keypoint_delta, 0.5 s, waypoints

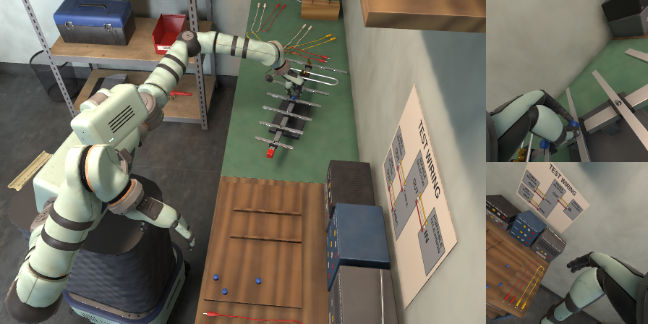R -147 680 404, 0 100 0, 95 0 -31, 81, tips 13 -10 103, 18 89 104, 3 90 105. L 188 1015 1204, 0 100 0, -100 0 9, 4, tips 12 -27 105, 13 -50 106, 5 -38 53. Base. Camera 1134, 0 76 65, 100 1 0

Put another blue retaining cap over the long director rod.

R500500500t500500500i500500500 L499501501507501499498501500t500499499i500500500m500500500 B500500500
